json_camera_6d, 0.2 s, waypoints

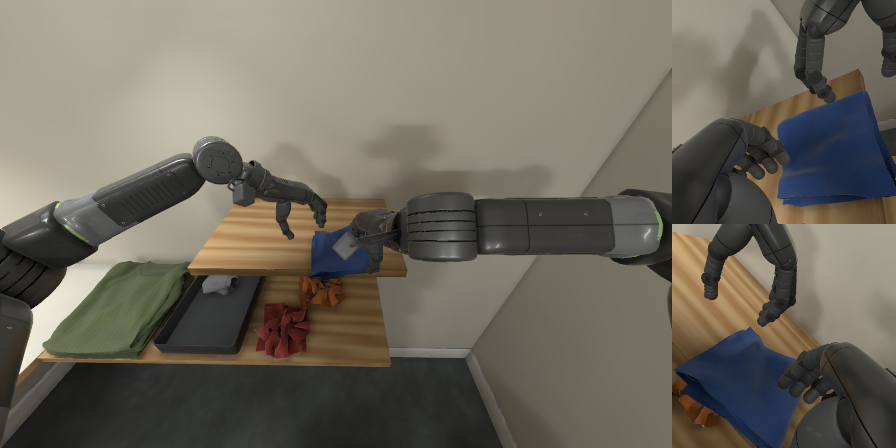R 56 58 456, -7 66 75, -29 -73 62, 58, tips 15 11 125, 21 83 125, 4 83 125, -13 84 121, -28 85 109. L -70 9 512, 14 76 64, -89 38 -25, 58, tips 15 -10 124, 21 -83 125, 4 -83 125, -13 -84 122, -28 -86 110. Base. Head 0 35. Camera 707, 0 -81 -58
{"right": {"position": [0.056, 0.058, 0.456], "rotation": [-0.955, 0.171, -0.242, -0.287, -0.733, 0.616], "gripper": 0.058, "thumb": [0.015, 0.011, 0.125], "index": [0.021, 0.083, 0.125], "middle": [0.004, 0.083, 0.125], "ring": [-0.013, 0.084, 0.121], "little": [-0.028, 0.085, 0.109]}, "left": {"position": [-0.070, 0.009, 0.512], "rotation": [0.437, 0.532, -0.726, -0.889, 0.381, -0.255], "gripper": 0.058, "thumb": [0.015, -0.010, 0.124], "index": [0.021, -0.083, 0.125], "middle": [0.004, -0.083, 0.125], "ring": [-0.013, -0.084, 0.122], "little": [-0.028, -0.086, 0.110]}, "base": [0.000, 0.000, 0.000], "head": [0.001, 0.618]}

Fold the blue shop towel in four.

{"right": {"position": [0.066, 0.059, 0.456], "rotation": [-0.939, 0.199, -0.279, -0.329, -0.753, 0.570], "gripper": 0.058, "thumb": [0.015, 0.011, 0.125], "index": [0.021, 0.083, 0.125], "middle": [0.004, 0.083, 0.125], "ring": [-0.013, 0.083, 0.121], "little": [-0.028, 0.086, 0.109]}, "left": {"position": [-0.070, 0.018, 0.499], "rotation": [0.550, 0.495, -0.672, -0.818, 0.484, -0.312], "gripper": 0.058, "thumb": [0.015, -0.010, 0.124], "index": [0.021, -0.083, 0.125], "middle": [0.004, -0.083, 0.125], "ring": [-0.013, -0.084, 0.122], "little": [-0.028, -0.086, 0.110]}, "base": [0.000, 0.000, 0.001], "head": [0.001, 0.618]}
